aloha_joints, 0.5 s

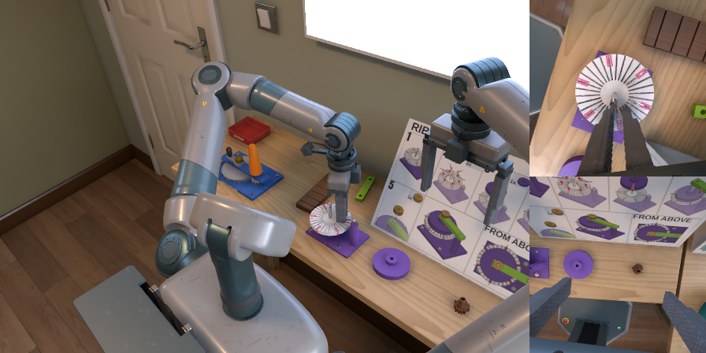R joints 134 26 -98 95 -50 99 -111, 509 -102 275, 0 0 -100, 0 -100 0, 128. L joints -55 140 69 122 -66 79 19, 479 176 67, -1 0 -100, 83 56 -1, 13. Torso joints 476. Camera -167 -434 944, 44 64 -63, 76 -64 -11
[-0.963, 2.446, 1.204, 2.137, -1.154, 1.372, 0.337, 0.10, 2.332, 0.458, -1.707, 1.650, -0.878, 1.726, -1.941, 1.00, 0.476]

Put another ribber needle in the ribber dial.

[-0.967, 2.424, 1.224, 1.964, -1.135, 1.473, 0.047, 0.10, 2.332, 0.457, -1.707, 1.649, -0.878, 1.726, -1.942, 1.00, 0.476]
